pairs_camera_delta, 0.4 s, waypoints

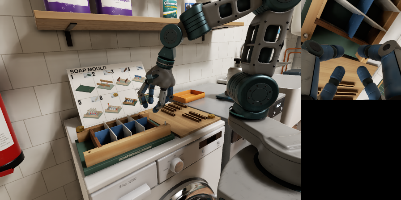R 12 17 625, -23 85 48, -28 -53 80, 40, tips 0 -29 158, 29 0 158, 0 29 158, -29 0 158. Base. Camera 327, -7 -95 -30

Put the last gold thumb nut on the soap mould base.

position x=+142 y=-20 z=+33 rotation rx=-0.8 ry=-13.3 rz=-13.2 grip=-1 thumb thumb_x=+0 thumb_y=+0 thumb_z=+0 index index_x=+0 index_y=+0 index_z=+0 middle middle_x=+0 middle_y=+0 middle_z=+0 ring ring_x=+0 ring_y=+0 ring_z=+0 | base forward=+0 left=+0 turn_left=+0.0
